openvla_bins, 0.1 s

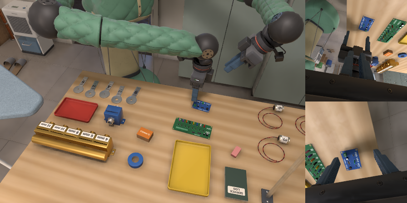R 177 -41 942, 1 68 73, 38 -68 62, 78. L 264 -120 822, -53 42 73, -32 70 -64, 14. Camera 1524, -1 -68 -74

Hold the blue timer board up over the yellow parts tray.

128 128 128 127 126 128 181 128 128 128 128 128 128 33
